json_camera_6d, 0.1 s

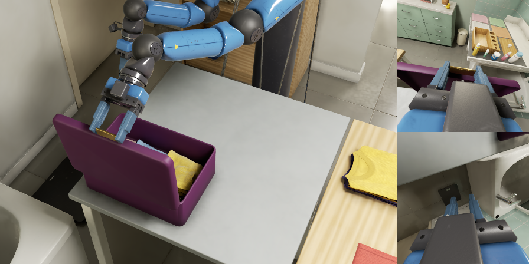R -243 -200 1718, -18 86 47, -46 34 -82, 30. L -210 0 1171, -39 90 -21, -90 -32 30, 60. Base. Camera 1225, 0 -67 -74
{"right": {"position": [-0.243, -0.200, 1.718], "rotation": [0.867, 0.366, -0.339, -0.465, 0.344, -0.816], "gripper": 0.030}, "left": {"position": [-0.210, 0.000, 1.171], "rotation": [-0.202, -0.303, -0.931, -0.897, -0.324, 0.300], "gripper": 0.060}, "base": [0.000, 0.000, 0.000]}

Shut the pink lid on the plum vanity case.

{"right": {"position": [-0.243, -0.201, 1.719], "rotation": [0.867, 0.366, -0.339, -0.464, 0.343, -0.816], "gripper": 0.030}, "left": {"position": [-0.200, -0.018, 1.184], "rotation": [-0.203, -0.296, -0.933, -0.898, -0.323, 0.297], "gripper": 0.056}, "base": [0.000, 0.000, 0.000]}
